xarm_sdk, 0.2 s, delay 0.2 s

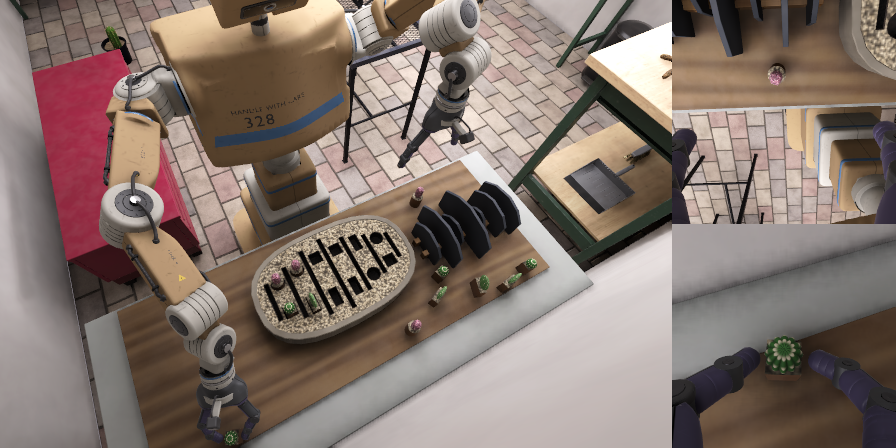R 684 -389 51, 61 -24 -75, -37 -93 -1, 35, tips 0 -26 146, 0 26 147. L 368 252 237, 0 0 -100, 0 -100 0, 126, tips 0 75 146, 0 -74 147. Base. Camera 725 -198 872, -40 23 -89, 46 89 3
right.set_servo_cartesian([684.3, -389.0, 51.4, -179.4, -41.1, -22.3])
right.set_gripper_position(237)
right.move_thumb(0.0, -25.8, 145.6)
right.move_index(0.0, 25.9, 146.8)
left.set_servo_cartesian([368.3, 251.7, 237.0, -180.0, 0.2, 0.0])
left.set_gripper_position(850)
left.move_thumb(0.0, 74.6, 146.0)
left.move_index(0.0, -74.0, 146.6)
base.move(0.0, 0.0, 0.0)

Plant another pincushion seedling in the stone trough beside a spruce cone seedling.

right.set_servo_cartesian([684.4, -389.0, 51.5, -179.4, -41.1, -22.2])
right.set_gripper_position(155)
right.move_thumb(0.0, -19.0, 146.1)
right.move_index(0.0, 18.4, 146.8)
left.set_servo_cartesian([368.1, 251.7, 237.1, -180.0, 0.2, 0.0])
base.move(0.0, -0.1, 0.0)
